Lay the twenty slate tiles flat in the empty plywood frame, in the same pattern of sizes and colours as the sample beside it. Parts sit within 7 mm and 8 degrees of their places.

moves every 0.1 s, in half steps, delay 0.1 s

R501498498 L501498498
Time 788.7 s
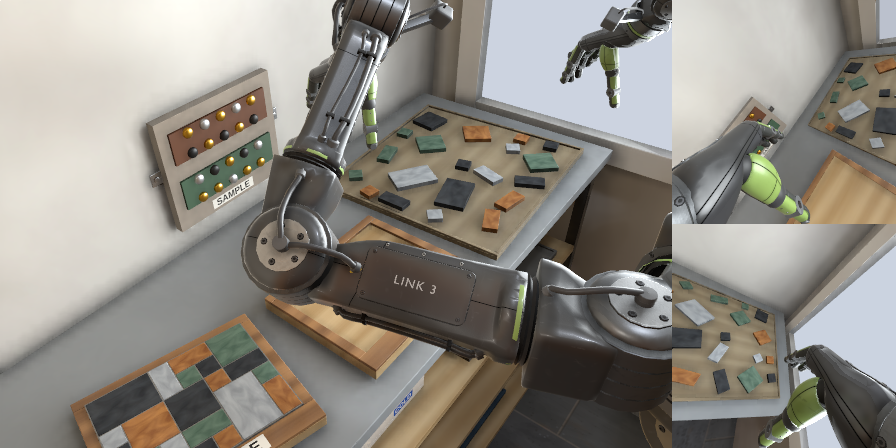C539 R611622493500600500459500591096t515488623i521606624m504606625r487607622l472604602e690599449 L502606439500600500542500409096t515512623i521394624m504394625r487393622l472396602e484598358

B501500504
B504502515
B508504531
B512506546
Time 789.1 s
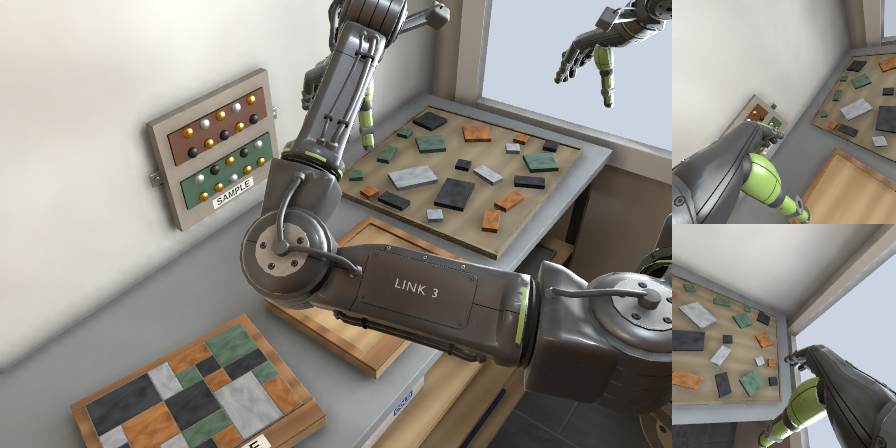C539 R604622493499600500455500589096t515488623i521606624m504606625r487607622l472604602e684599454 L497606435500600499546500411096t515512623i521394624m504394625r487393622l472396602e482598353

B516507557
B518509565
B519510571
B519510572
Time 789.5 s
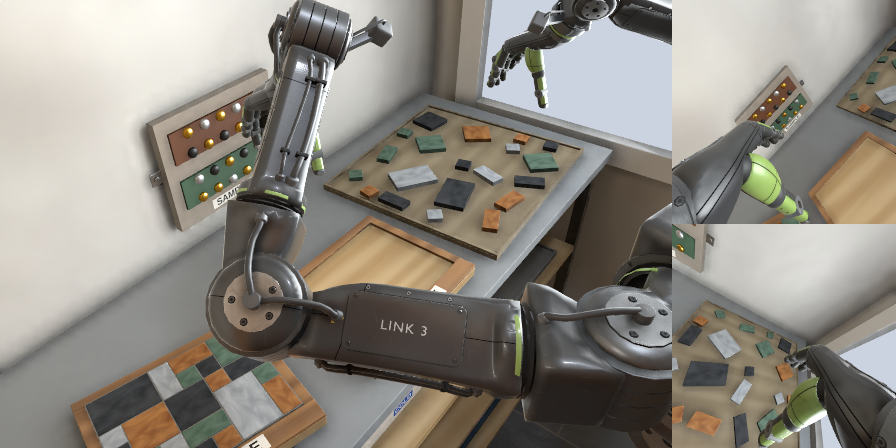C539 R568623494500600500439500579096t515488623i521606624m504606625r487607622l472604602e656599471 L475606417500600499562499421096t515512623i521394624m504394625r487393622l472396602e477598334

B518509570
B517508566
B514507556
B512506545
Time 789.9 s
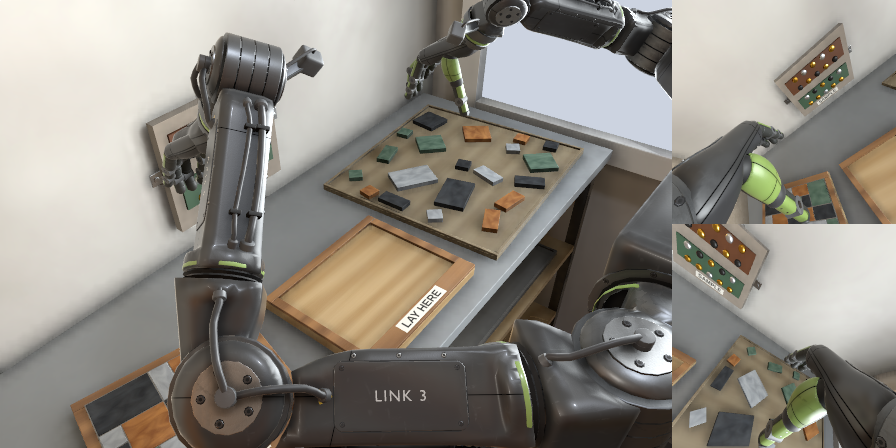C539 R533623487500600500424500565096t515488623i521606624m504606625r487607622l472604602e624598481 L457606393501600500576499435096t515512623i521394624m504394625r487393622l472396602e475598312

B508504531
B504502516
hold
hold
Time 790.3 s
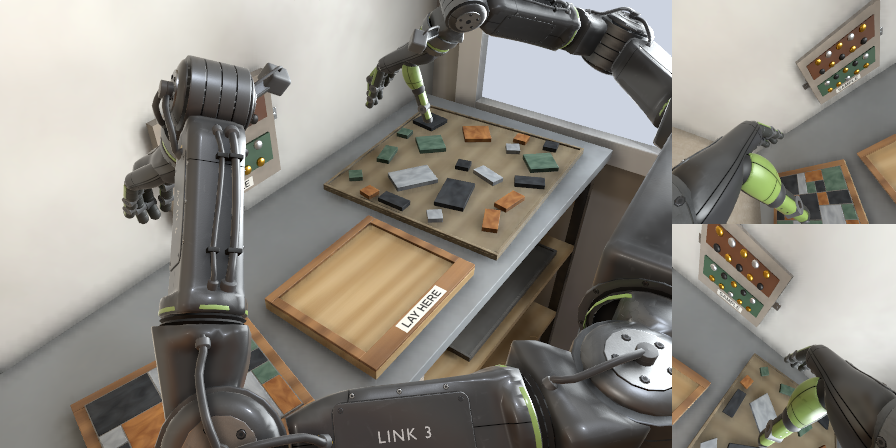C539 R523622483500600500421500561096t515488623i521606624m504606625r487607622l472604602e614598483 L452606385501600500580499440096t515512623i521394624m504394625r487393622l472396602e475598305

hold
hold
hold
hold
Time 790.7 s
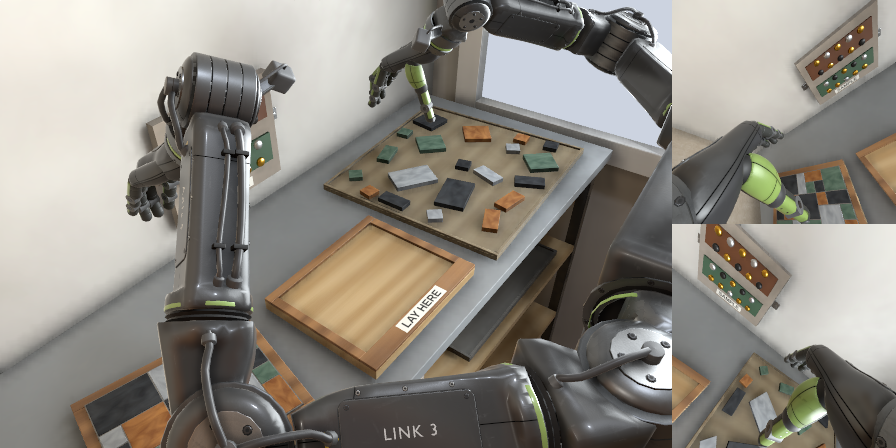C539 R523623484500600500421500561096t515488623i521606624m504606625r487607622l472604602e614599483 L452606386500600500580499439096t515512623i521394624m504394625r487393622l472396602e475598305

hold
hold
hold
hold
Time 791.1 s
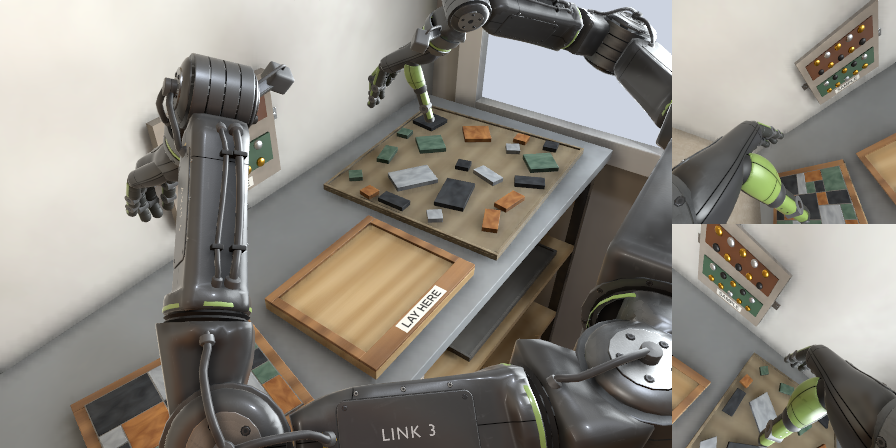C539 R523623484500600500421500561096t515488623i521606624m504606625r487607622l472604602e614599483 L452606385500600500580499439096t515512623i521394624m504394625r487393622l472396602e475598305

hold
Ri501500500r500489501l500498501
Ri502500500m501500500r500458494l502476507
Rm502500500r502436467l506446496
Ri502500500m502500500r503447447l507438468
Rr502475452l504460454
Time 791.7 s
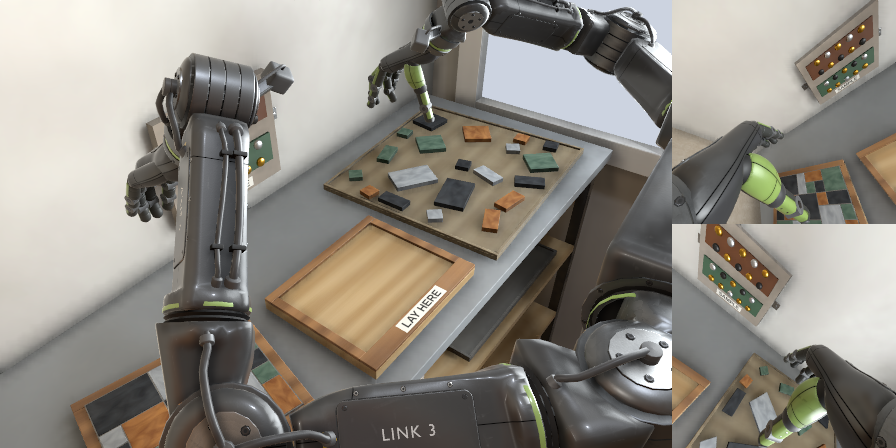C539 R523623484500600500421500561096t515488623i523605624m505606625r488552605l476565606e614599483 L452606385500600500580499440096t515512623i521394624m504394625r487393622l472396602e475598305

Rl502487464
hold
Rr500500498
R505502509500504500500l501500498
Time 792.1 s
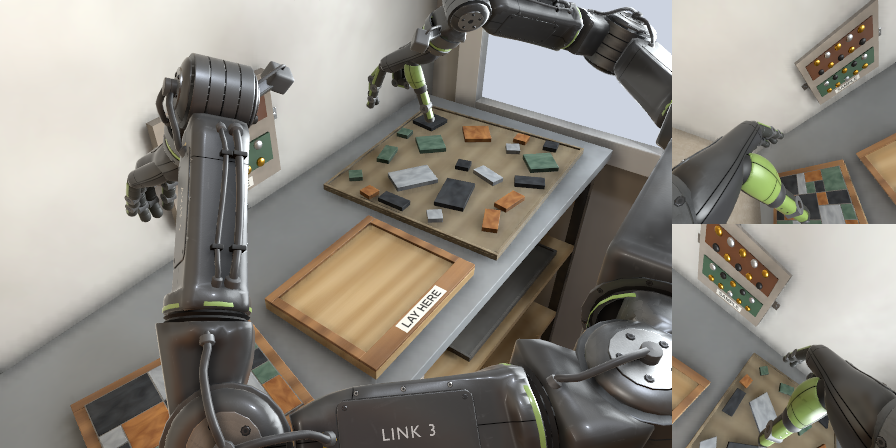C539 R523623484500600500421500561096t515488623i524605624m506606625r490540567l478539564e614599483 L452606385500600500580499440096t515512623i521394624m504394625r487393622l472396602e475598305

R522518549497522500500
R553544613494550501500l500500498e542514503
R597570672493578499500l500500498e570522503
R643588701496594499500e585524500
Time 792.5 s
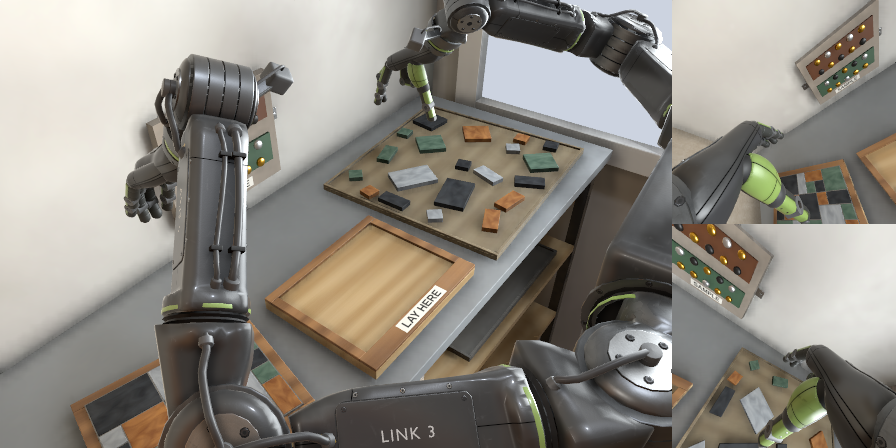C539 R531629500499600497439502579096t515488623i524605624m506606625r490540567l479539562e623602484 L452606385501600500580499440096t515512623i521394624m504394625r487393622l472396602e475598305

R677588695501596498500l500500498e586518492
R680574659507584498500e576516489
R642548605508560496500e554508490
R577522547507530495500
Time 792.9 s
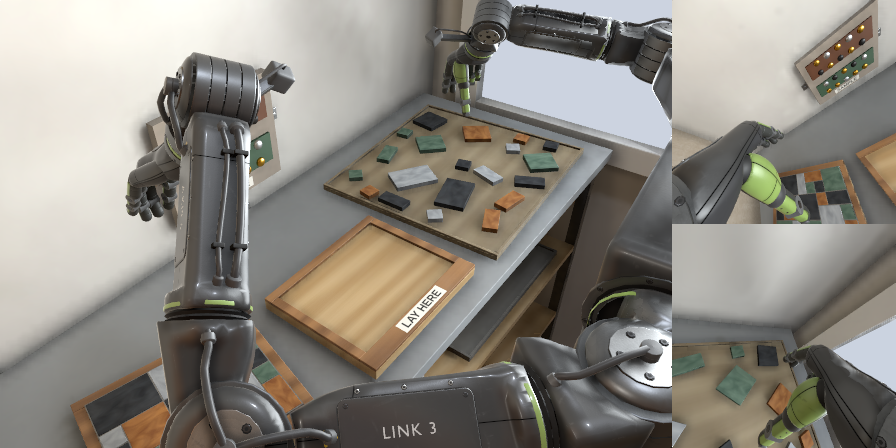C539 R567647537499600498499502600096t515488623i524605624m506606625r490540567l478539560e639605481 L453606386500600500580499439096t515512623i521394624m504394625r487393622l472396602e475598305

R521502512
R501498498501502498500
hold
R500496497
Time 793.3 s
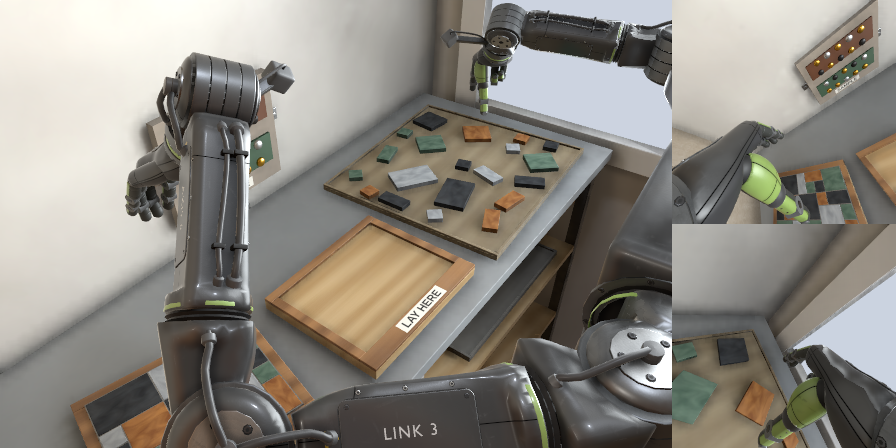C539 R573649541500600500507500600096t515488623i524605624m506606625r490540567l478539559e640605481 L452606386500600500580499440096t515512623i521394624m504394625r487393622l472396602e475598305

Rt500511501i500485501m500488500 L503498497499500502500
R498496493 L504498495499500504500
R499502492t500513501i500488500m500488500 L504498495497500507500
R501506493t500505500m500495500 L502500494495500509500
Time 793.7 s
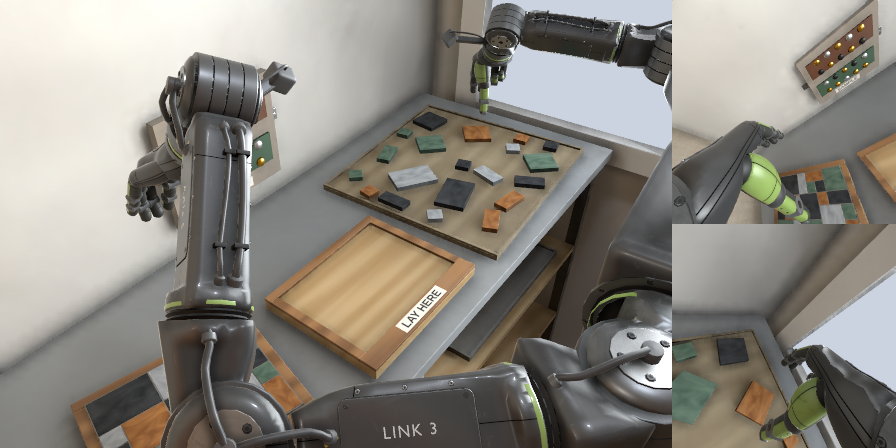C539 R573649540500600500507500600081t515498624i524591626m506596625r490540567l478539559e640605481 L453606385498600499580501440096t515512623i521394624m504394625r487393622l472396602e475597305

R501512496t500505500i500499500m500495500 L505500494495498509500
R501516496t500506501i500497501m500497500r500500499 L505500494495498509500
R501520496t500502500i500499500 L505498494496500512500
R500520497 L503498493494500513500
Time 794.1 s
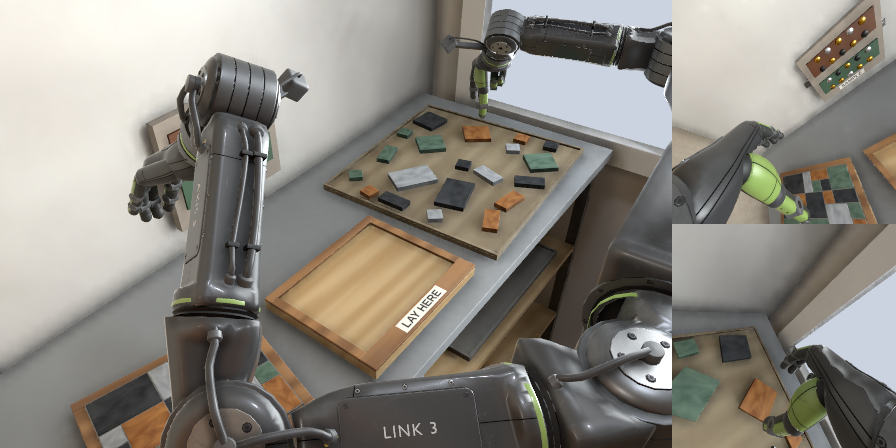C539 R573652540500600500507500600070t515504625i524589626m506590625r490540566l478539559e640606481 L453606385491599495580504440096t515512623i521394624m504394625r487393622l472396602e475597305

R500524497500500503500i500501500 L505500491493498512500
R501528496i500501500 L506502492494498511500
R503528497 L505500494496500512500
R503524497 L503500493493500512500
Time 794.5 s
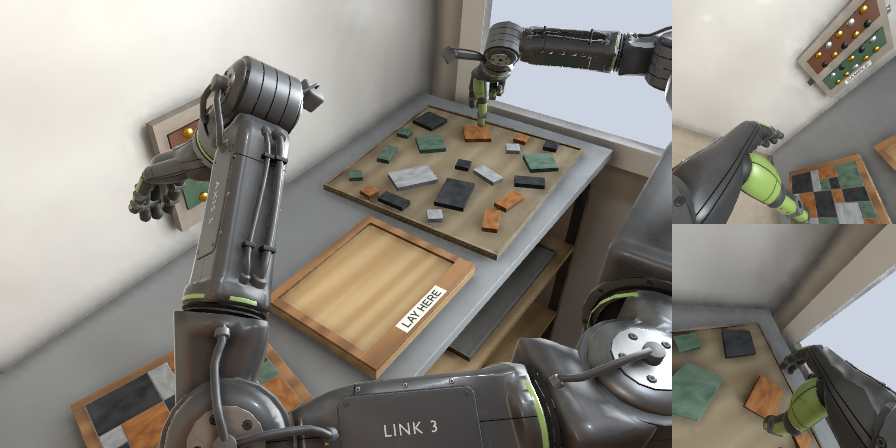C539 R573658540499600500507500600071t515504624i524589626m506590625r490540566l478539559e640608481 L454607383482598491580509440096t515512623i521394624m504394625r487393622l472396602e475597305

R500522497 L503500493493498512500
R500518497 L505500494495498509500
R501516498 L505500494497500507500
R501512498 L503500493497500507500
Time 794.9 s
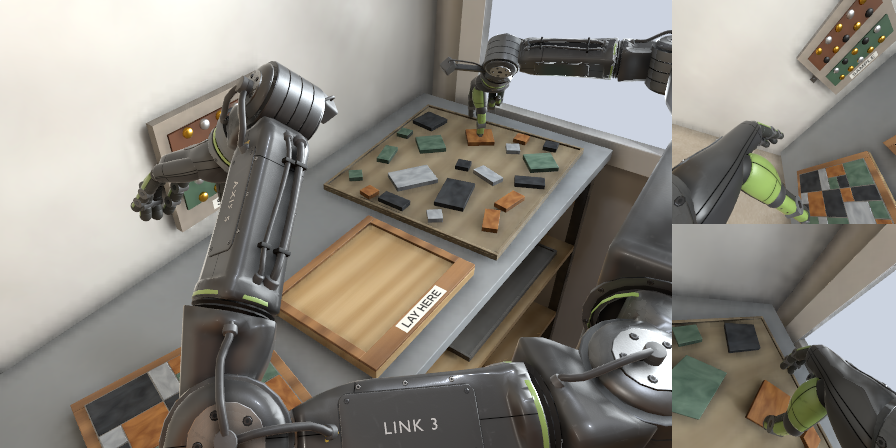C539 R573663540499600500507500600071t515504624i524590625m506590625r490540566l478539559e640609481 L454607382474596486579513440096t515512623i521394624m504394625r487393622l472396602e475596305

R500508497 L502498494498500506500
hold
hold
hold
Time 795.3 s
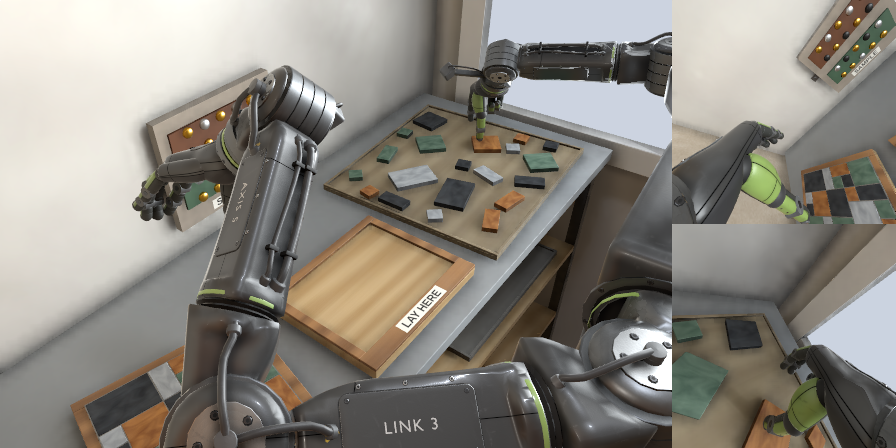C539 R573665540499600500507500600071t515504624i524590625m506590625r490540566l478539559e640609481 L454607382471595485579515440096t515512623i521394624m504394625r487393622l472396602e475596305

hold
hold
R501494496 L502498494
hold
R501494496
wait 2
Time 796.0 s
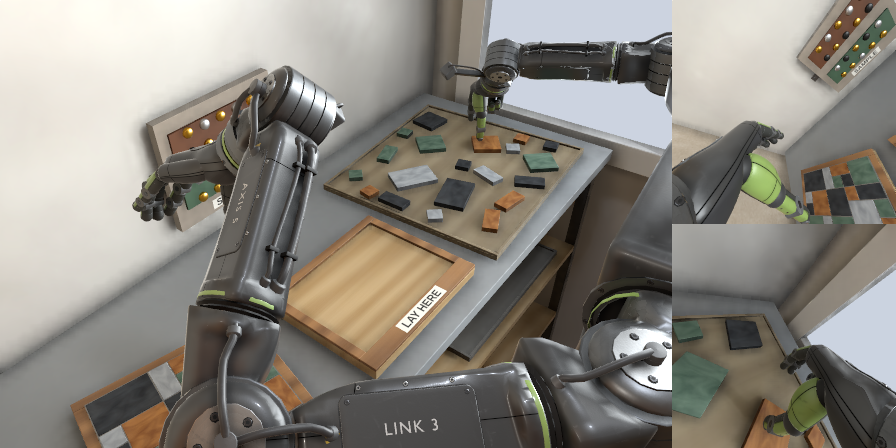C539 R573665539499600500507500600071t515504624i524590625m506590625r490540566l478539559e640609481 L454607381471595485579515440096t515512623i521394624m504394625r487393622l472396602e475596305

R503492493
R507488482
R511490465502502501500
R512496450
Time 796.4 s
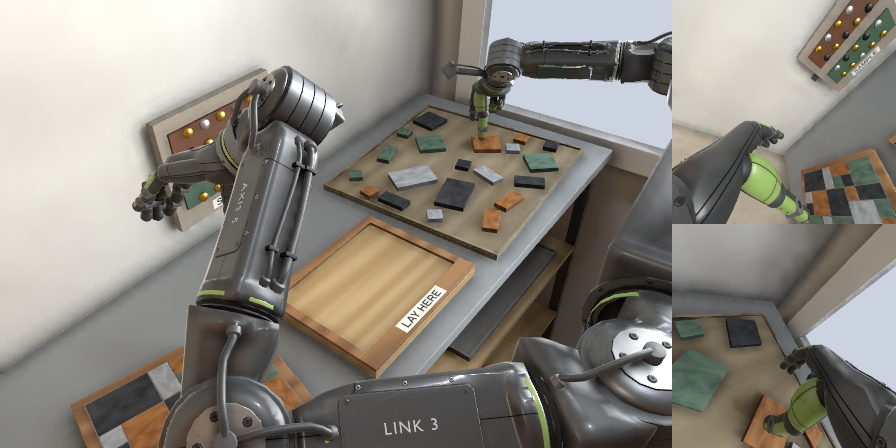C539 R574663536499600500508500600071t515504624i524590625m506590625r490540566l478539559e643609480 L454607381471595485579515440096t515512623i521394624m504394625r487393622l472396602e475596305

R513500452
R510502462501500498500
R506502477
hold
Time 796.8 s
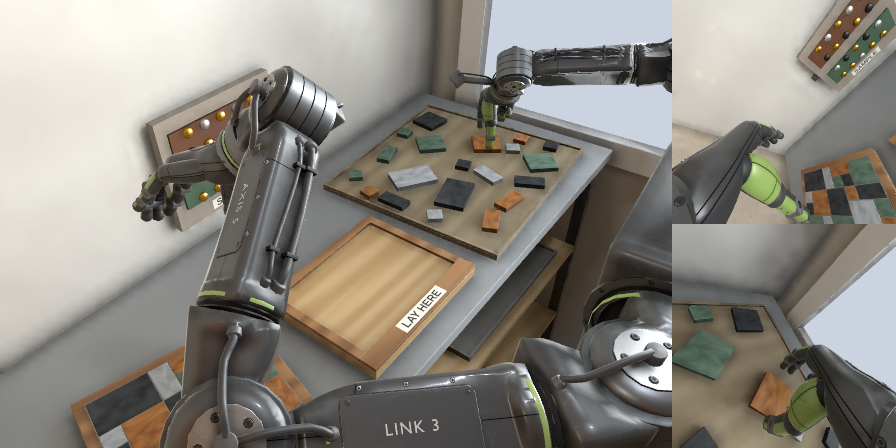C539 R576664528499600501508499600071t515504624i524590625m506590625r490540566l478539559e647608479 L454607381471595485579515440096t515512623i521394624m504394625r487393622l472396602e475596305

hold
hold
R500506497t500505500i500495500m500495500
R498516499500502500500
R498518499t500505500m500495500
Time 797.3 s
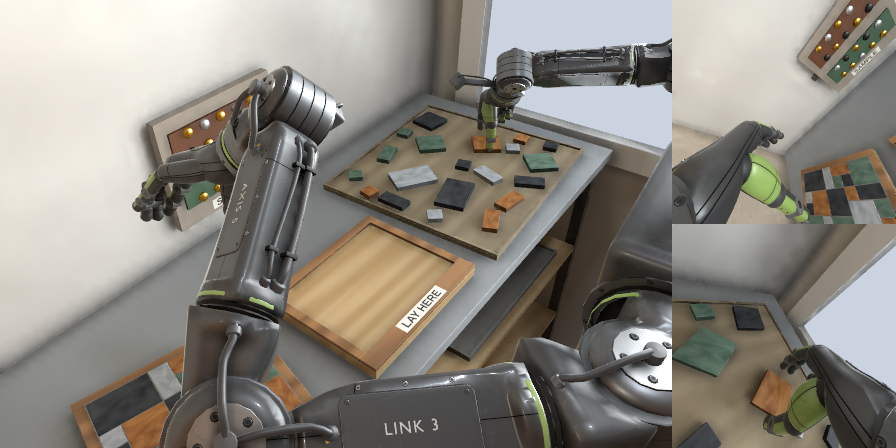C539 R576666528499600501508499600067t515506624i524587625m506588625r490540566l478539559e646609479 L454607381471595485579515440096t515512623i521394624m504394625r487393622l472396602e475596305

R500514497t500505500i500495500m500495500
R501508498t500504500i500495500m500495500
R503502497t500504500i500495500m500495500
Rt500505500i500495500m500495500
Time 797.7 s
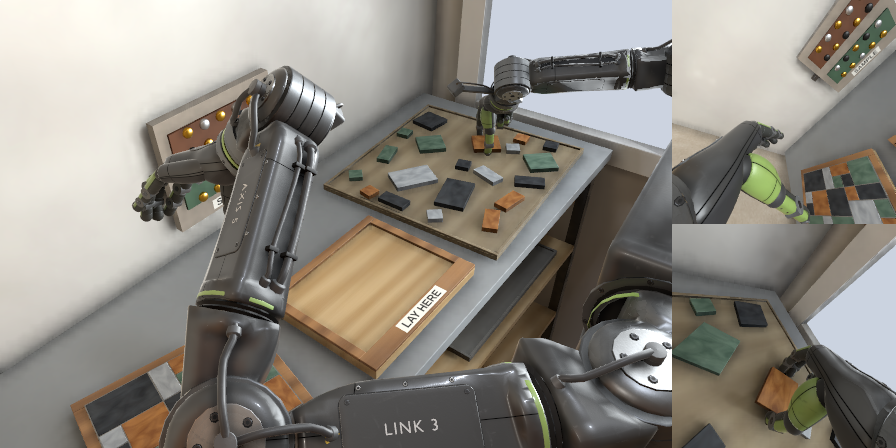C539 R575668528499600501509499600058t515509624i524581625m506583625r490540566l478539559e646609479 L454607381471595485579515440096t515512623i521394624m504394625r487393622l472396602e475596305

R501502498500500500500t499500500i499500500m500495500
Rm500495500
Rt500503500i500499500m500499500
Rt500509500i500496500m500498500r500501499l501500499
R503500497t501514499i500493499m500496499r500500497l501501497
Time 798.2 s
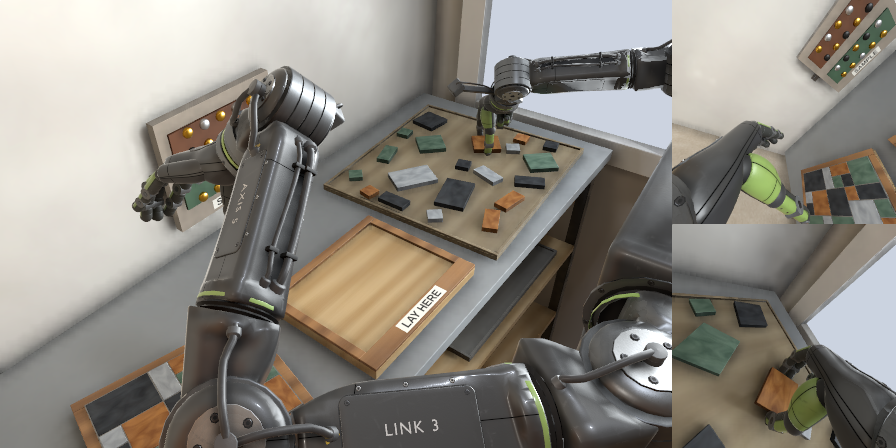C539 R575668528499600501509499600056t515509624i524580626m506580625r490540566l478539559e646609479 L454607381471595485579515440096t515512623i521394624m504394625r487393622l472396602e475596305

R503490497t501515499m500494499
R501478496t501515499i500493499m500493499r500500497
R494460488500494500500r500500497l501500498
R485448475500490500500i499492500l501500498
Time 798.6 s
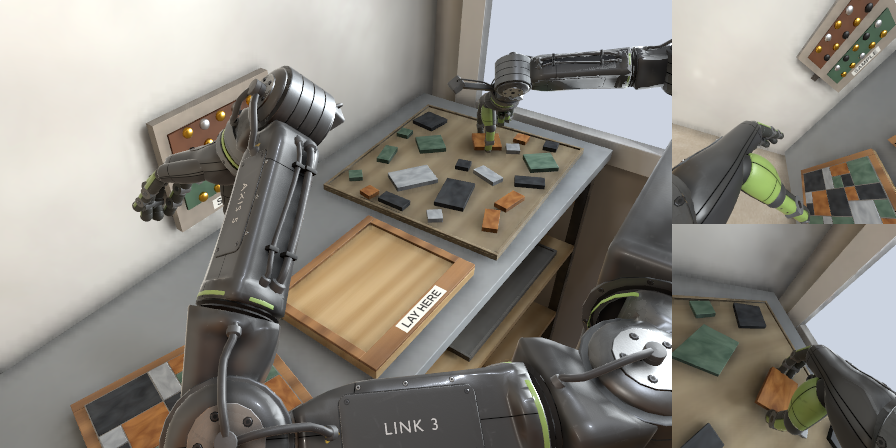C539 R575664527499600501507499600054t515511624i524580625m506580625r490540562l479540556e647609479 L454607382471595485579515440096t515512623i521394624m504394625r487393622l472396602e475596305

R469452452500486500500r500500497l500500498e495486503
R454464429500482500500i499492499r500500497l500500498
R446480415500482500500
R441490408500482500500r500501497l500501498
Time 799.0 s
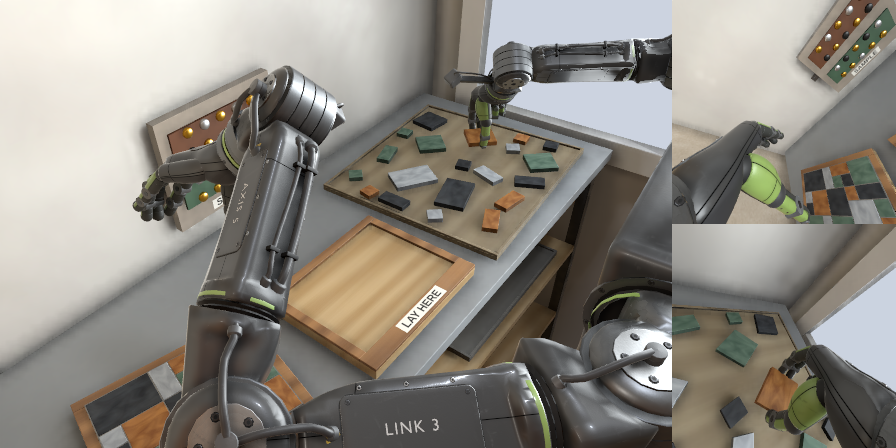C539 R566657514499600501495499600054t515511625i523579625m506580626r490540559l479540553e644607480 L454607381471595485579515440096t515512623i521394624m504394625r487393622l472396602e475596305

R439496407500480500500
R440496405500478500500
R440496405499478502500r500501499l500501499e446502510
R440496405499480502500e434500508
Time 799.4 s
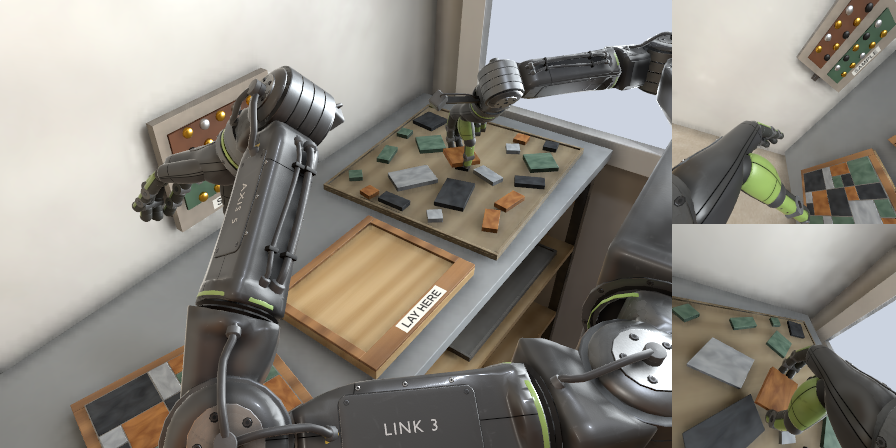C539 R552657494499600501480499598054t515511625i523579625m506580626r490541557l478541552e633609482 L454607381471595485579515440096t515512623i521394624m504394625r487393622l472396602e475596305

R440496405498480499500e425506506
R440496405498480499500r500501499e421510503
R440496405500480500500e420510500
R440496405500480500500e414504495
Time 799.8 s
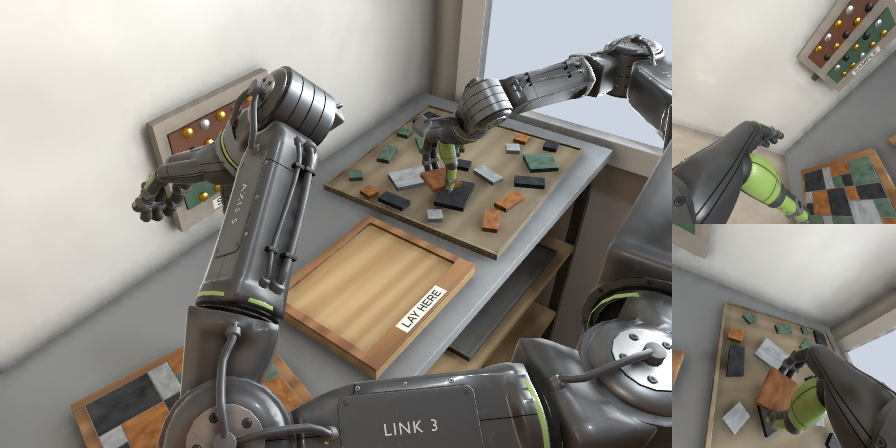C539 R539656474499600501466499594054t515511625i523579625m506580626r490542556l478542551e617610483 L454607381471595485579515440096t515512623i521394624m504394625r487393622l472396602e475596305

R440498405500480500500e411502489
R441496408499480502500
R441496408499478502500
R442496407500480500500
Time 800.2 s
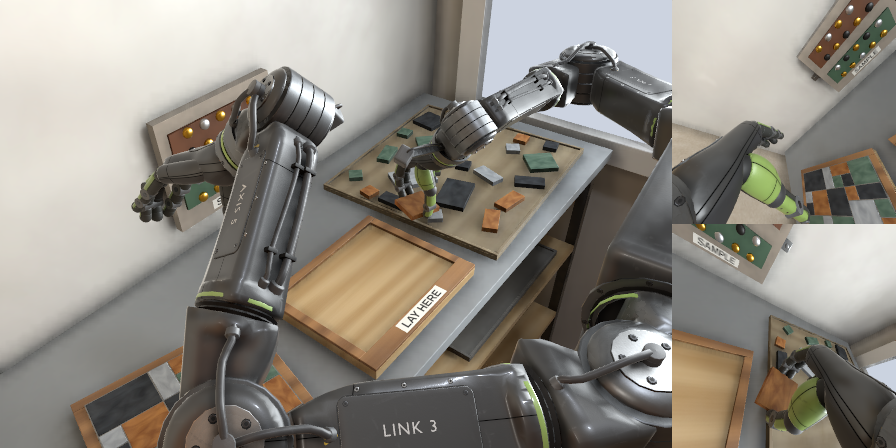C539 R525656454499600500452499587054t515511625i523579625m506580626r490542556l478542551e597611480 L454607381471595485579515440096t515512623i521394624m504394625r487393622l472396602e475596305

R442496407500480500500
R440496405500480500500e412500457
R441496408500480500500e415494452
R441496408499480502500e422496450
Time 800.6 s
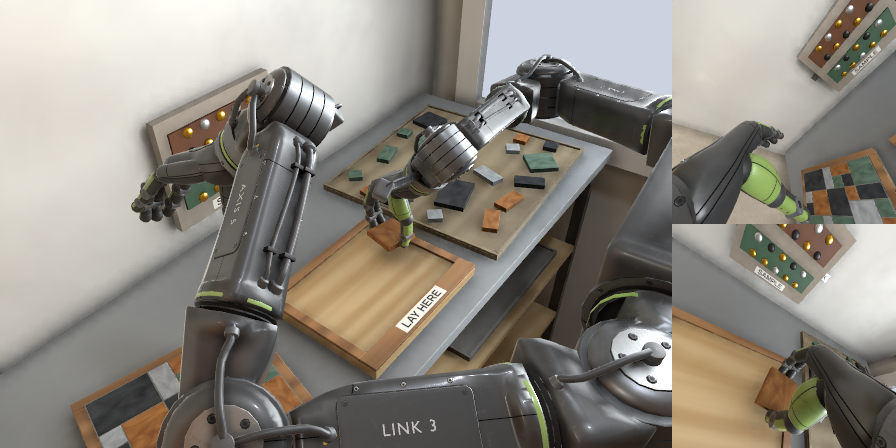C539 R511656434499600500439499579054t515511625i523579625m506580626r490542556l478542551e578611471 L454607381471595485579515440096t515512623i521394624m504394625r487393622l472396602e475596305

R445498409499480502500e427502444 L503498500
R445496412499480502500e434498444
R452502423500482500500
R460508434500484500500
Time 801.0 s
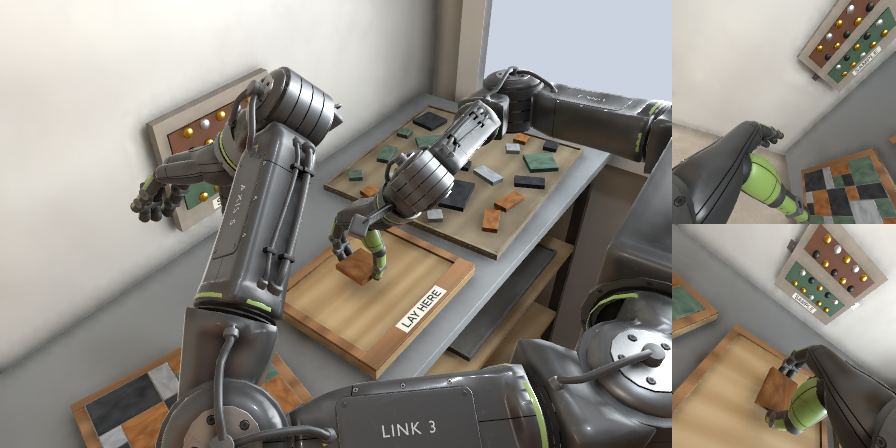C539 R499657416500600500428500570054t515511625i523579625m506580626r490542556l478542551e563611459 L454607381471595485579515440096t515512623i521394624m504394625r487393622l472396602e475596305

R473514455499490502500
R484518472499494502500
R494512488
hold
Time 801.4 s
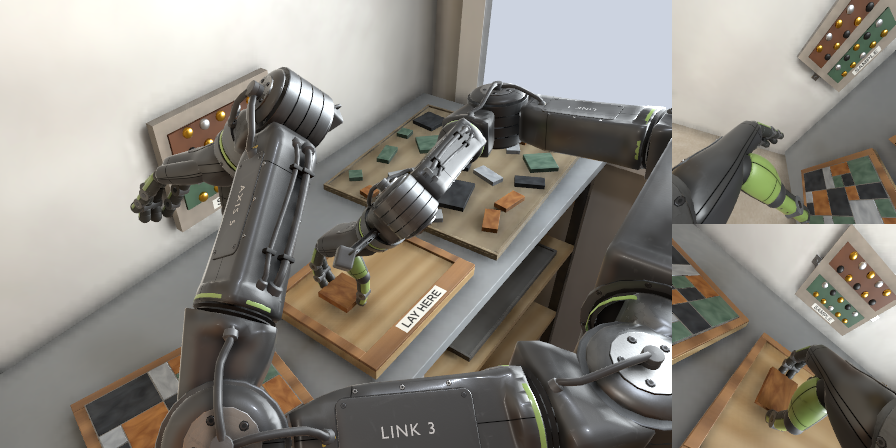C539 R494660409500600499425500566054t515511625i523579625m506580626r490542556l478542551e559614454 L454607381471595485579515440096t515512623i521394624m504394625r487393622l472396602e475596305

hold
hold
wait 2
R505498504
hold
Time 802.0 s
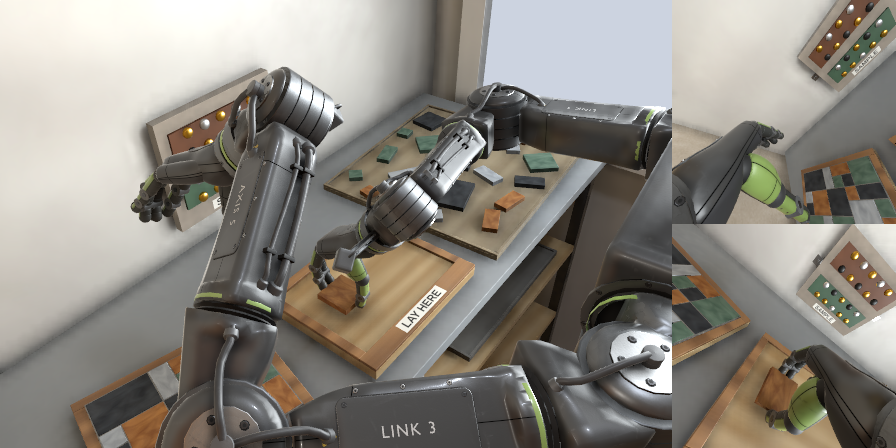C539 R494660409499600499425500566054t515511625i523579625m506580626r490542556l478542551e559614454 L454607381471595485579515440096t515512623i521394624m504394625r487393622l472396602e475596305

hold
hold
R503502505502500501500
R504508508504498501500
R505516507
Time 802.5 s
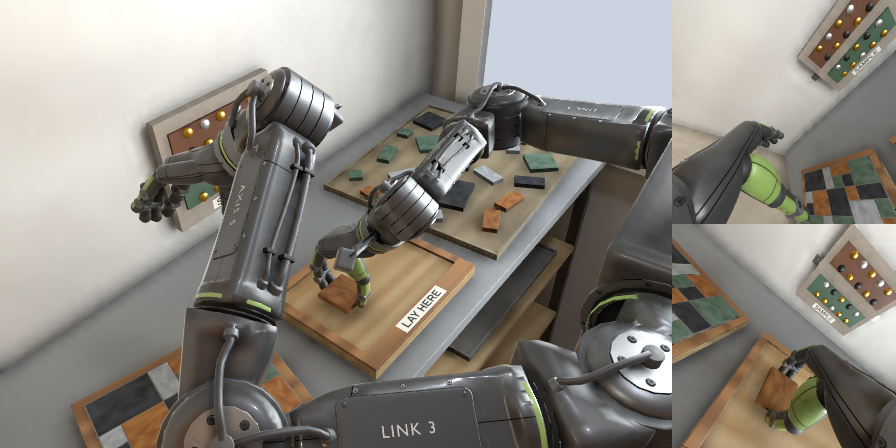C539 R494661410499600500425499566054t515511625i523579625m506580626r490542556l478542551e559614455 L454607381471595485579515440096t515512623i521394624m504394625r487393622l472396602e475596305

R503518503
R502516501
R502510501
R503504500
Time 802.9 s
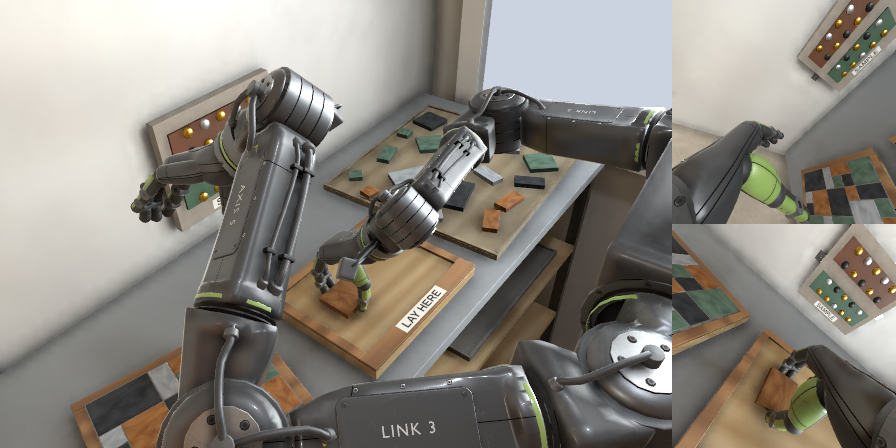C539 R494665410499600501424499565054t515511625i523579625m506580626r490542556l478542551e560616455 L454607381471595485579515440096t515512623i521394624m504394625r487393622l472396602e475596305

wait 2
Rt501507500i500496500m500497499
Rt499500500i500499500m500499500
R504496501t500498500i500502500m500502500
R504494501t500496500i500504500m500504500
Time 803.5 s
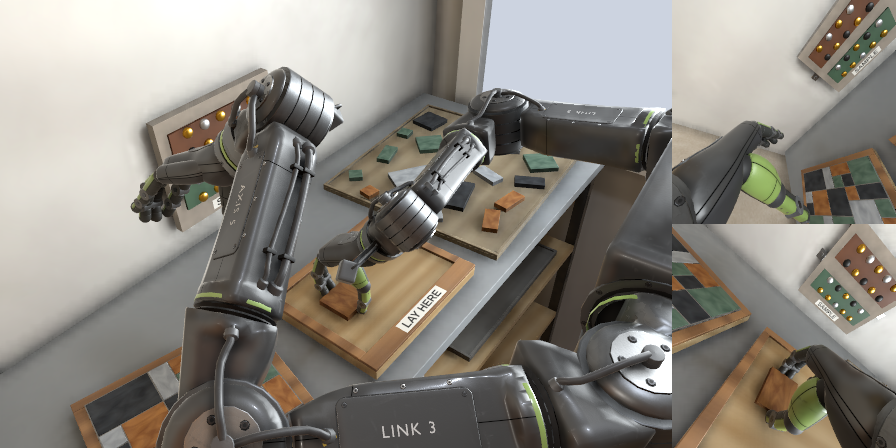C539 R494665410499600501424499565056t515509625i524580625m506580626r490542556l478542551e560616455 L454607381471595485579515440096t515512623i521394624m504394625r487393622l472396602e475596305

R502486501t500492500i500510500m500511500r500499502l500499501
R503476503m500509500r500497503l500499504
R509468518500506500500t500497500r500499506l500499503e507480513
R518466538500510500500m500501500r500499504l501499505e517478524
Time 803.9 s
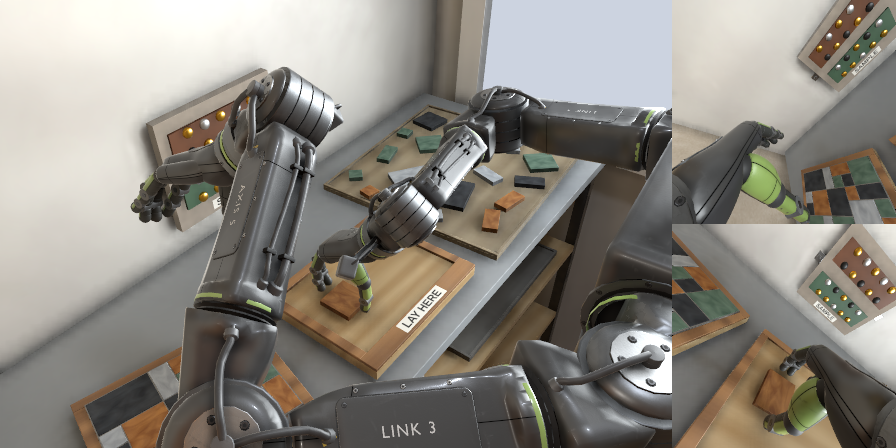C539 R495662411499600501424499565072t515502625i524589626m506590626r490540558l478540553e560614456 L454607381471595485579515440096t515512623i521394624m504394625r487393622l472396602e475596305

R528472561499512502500t500502500r500500503l501499504e534482541
R534484582499514502500r500500502l501499504
R540492597500518500500r500500502
R543496599500518500500r500500502
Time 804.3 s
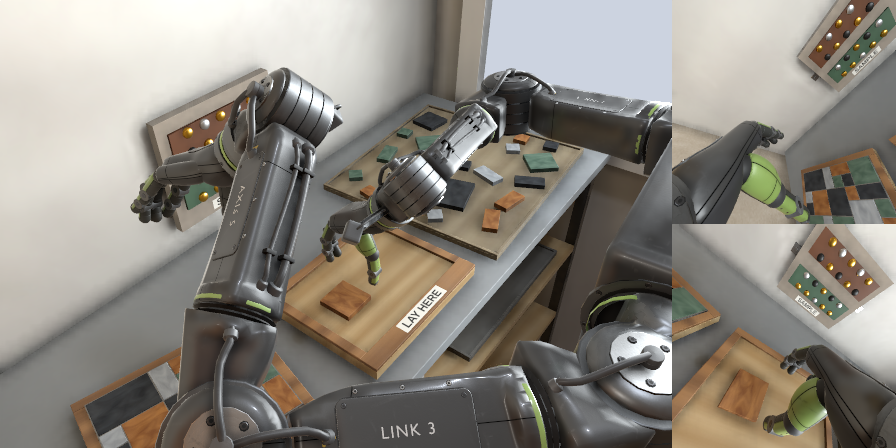C539 R500657425498600501431498573072t515503625i524590625m506590626r490540563l479539558e570612466 L454607381471595485579515440096t515512623i521394624m504394625r487393622l472396602e475596305

R543498599500518500500r500500502l500500501
R542498601500518500500r500500502e570496544
R542498604500520500500e572492541
R542500604500518500500e573492536
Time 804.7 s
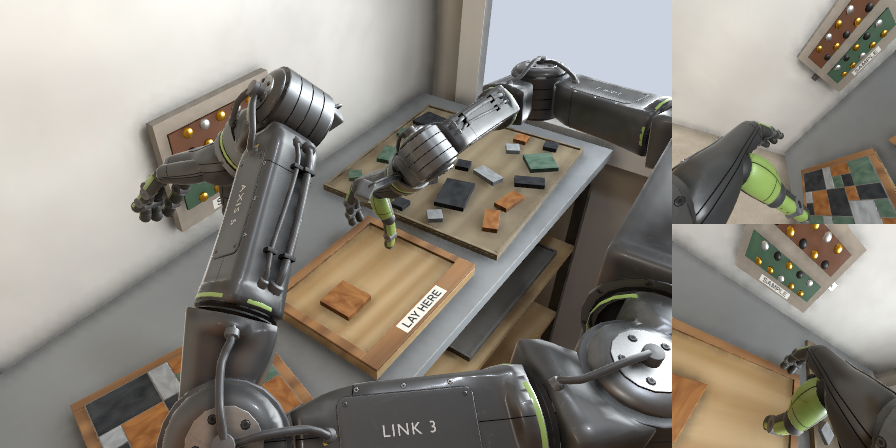C539 R510657447498600501442498582071t515504625i524590625m506590626r490540565l479539559e586611476 L454607381471595485579515440096t515512623i521394624m504394625r487393622l472396602e475596305

R543500602500518500500e567494529
R542496601500518500500
R542498601500518500500
R542498601502518501500
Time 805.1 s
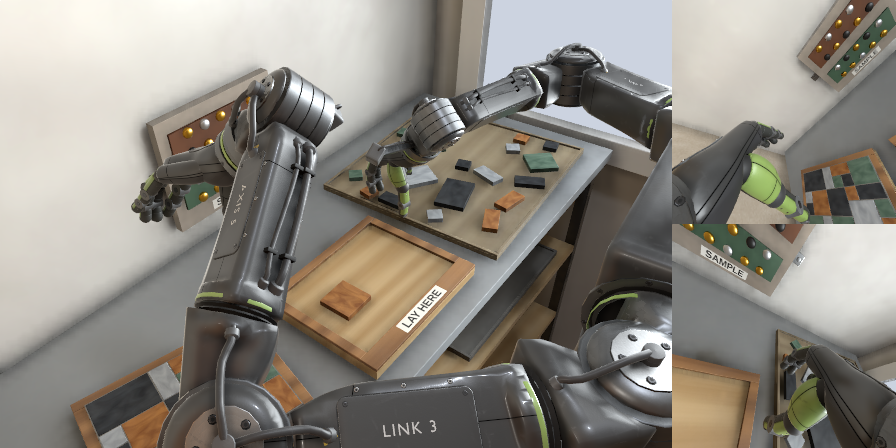C539 R519657469499600501454499589071t515504625i524590625m506590626r490540565l479539559e601610481 L454607381471595485579515440096t515512623i521394624m504394625r487393622l472396602e475596305

R543500599502520501500
R540504597500518500500e549492509
R534512582500516500500
R528518567502514501500
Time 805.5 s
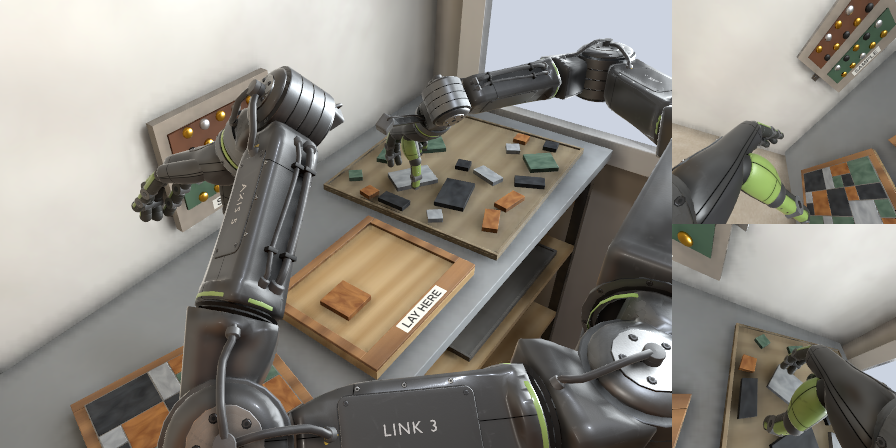C539 R528658490499600501466499594071t515504625i524590625m506590626r490540565l479539559e613610483 L454607381471595485579515440096t515512623i521394624m504394625r487393622l472396602e475596305

R519526544501510498500
R511528522
R505518507502502501500
hold
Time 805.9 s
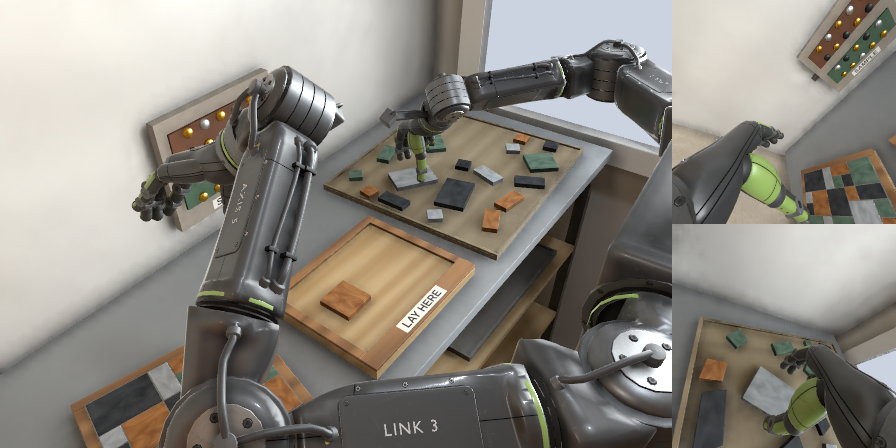C539 R531664499499600501472499596071t515504625i524590625m506590626r490540565l479539559e615612483 L454607381471595485579515440096t515512623i521394624m504394625r487393622l472396602e475596305

hold
hold
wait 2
R500498497
hold
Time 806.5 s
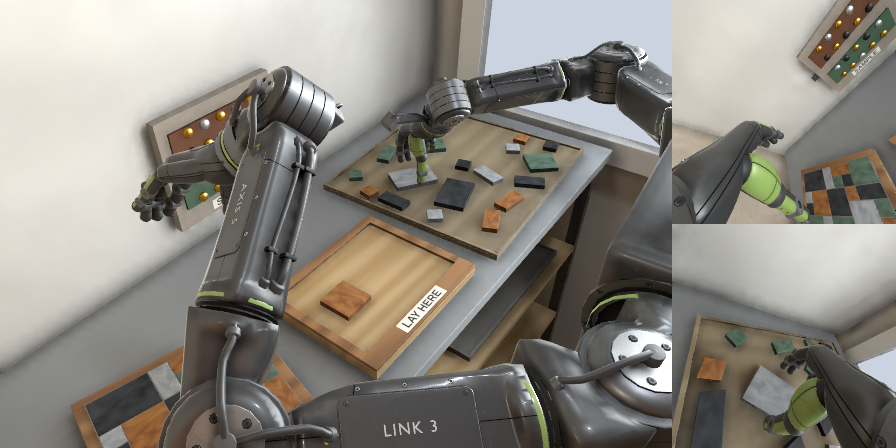C539 R531664499498600502472498596071t515504625i524590625m506590626r490540565l479539559e615612483 L454607381471595485579515440096t515512623i521394624m504394625r487393622l472396602e475596305

R500498497
hold
hold
hold
R503506497498500499500t500504500i500495500m500495500
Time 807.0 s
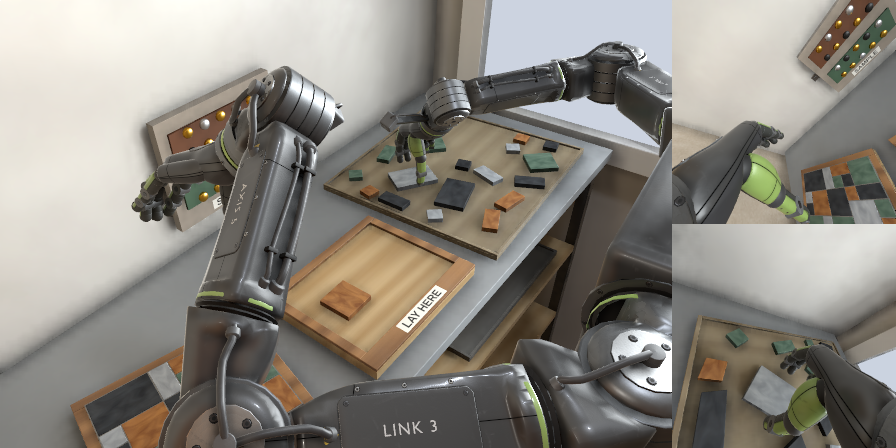C539 R531664499498600502473498596071t515504625i524590625m506590626r490540565l479539559e615612483 L454607381471595485579515440096t515512623i521394624m504394625r487393622l472396602e475596305

R503514497
R501518498m500495500
R501516498t500504500i500495500m500495500
Rt500504500i500495500m500495500
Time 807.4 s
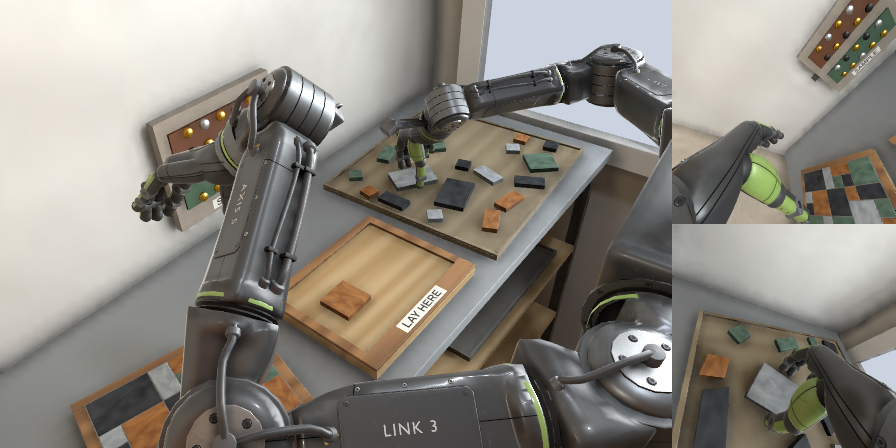C539 R531668498499600501472499596062t515508625i524585625m506584626r490540565l479539559e615614483 L454607381471595485579515440096t515512623i521394624m504394625r487393622l472396602e475596305

Ri500495500m500495500
Rt500504500i500495500m500495500
Rt500499500i500500499m500494500
Rt500503500i500499500m500498499
Rt500509500i500497500m500497499r500501498l500500498
Rt501515499i499494500m500495499r500500497
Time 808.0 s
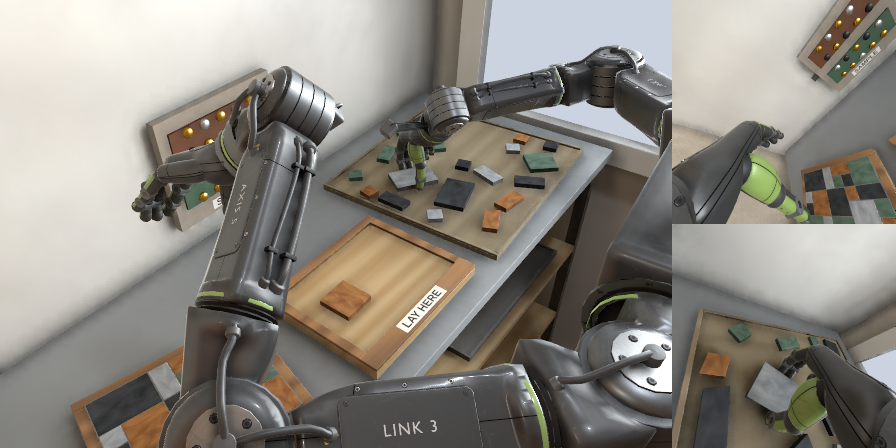C539 R531668498499600501472499596056t515509625i524580625m506580625r490540565l479539559e615614483 L454607381471595485579515440096t515512623i521394624m504394625r487393622l472396602e475596305

Rm500495499l501500497
R502488501t501514499i499493500m500493499r500500497
R503476500500498500500i500493499r500500497l501501498
R501466496500488500500l501500498
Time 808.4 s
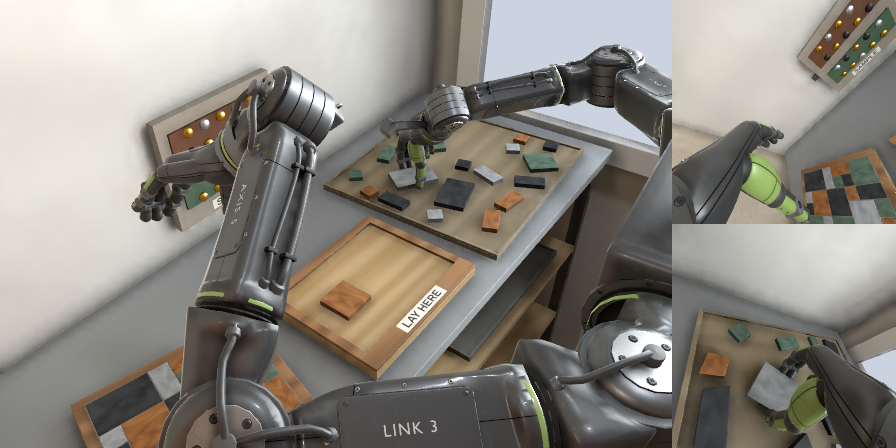C539 R531666498499600501472499596054t515511625i523580626m506580625r491540561l479539556e615613483 L454607381471595485579515440096t515512623i521394624m504394625r487393622l472396602e475596305

R500462487500476500500r500500497l500500498
R499464476500468500500
R498468465500464500500r499501497l500500498
R496478458500462500500e517488501
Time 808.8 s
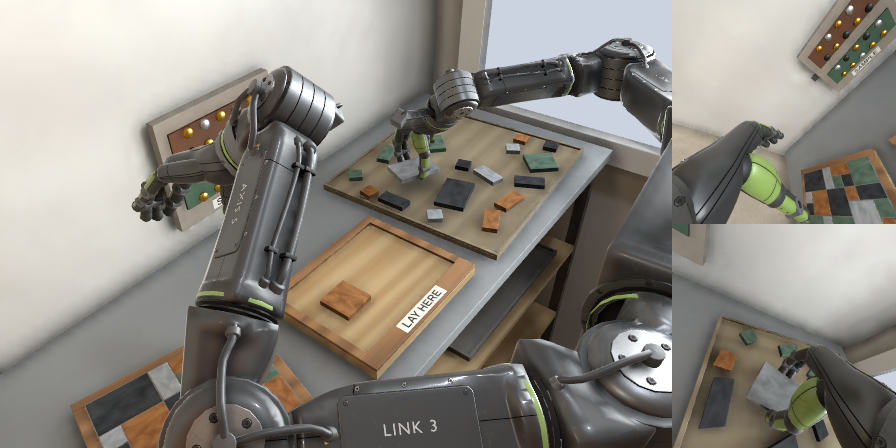C539 R531659494499600501452499588054t515511625i524580625m506580626r491540559l479539554e619610483 L454607381471595485579515440096t515512623i521394624m504394625r487393622l472396602e475596305

R497484453500462500500e517490501
R497488453500462500500r500501499l500501498e517492501
R498492452500462500500e513498500
R496494451500462500500e510498500
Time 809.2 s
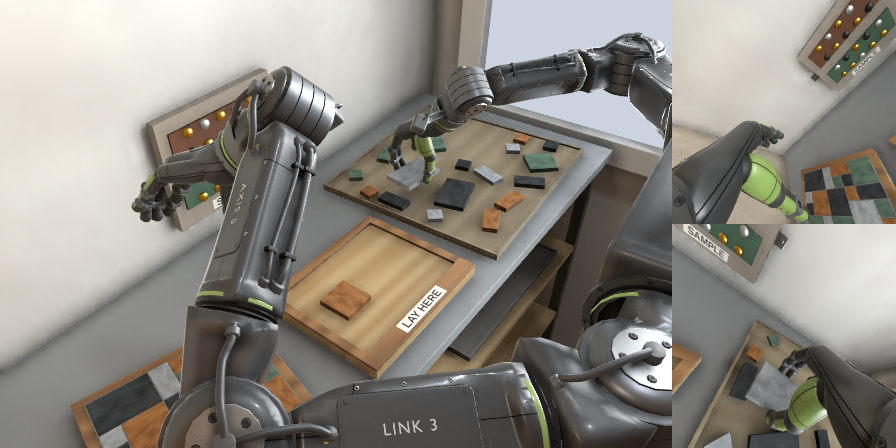C539 R530657484499600501429499570054t515511625i524580625m506580626r490541557l479540552e622609483 L454607381471595485579515440096t515512623i521394624m504394625r487393622l472396602e475596305

R496498451500462500500r500501499l500501499e507496501
R497496453499462502500e506498499
R497496453499462502500
R497498453500462500500
